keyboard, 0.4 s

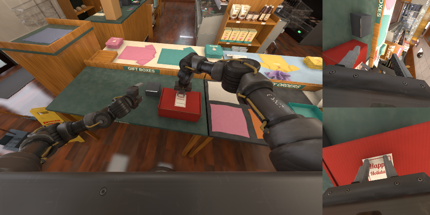R 147 593 545, 3 98 17, 98 0 -18, 35. L -124 471 456, 27 40 87, 12 -91 38, 80. Base. Head 0 54. Camera 1520, 0 81 58, 100 0 0

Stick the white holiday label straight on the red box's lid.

L> d1 f1 w1
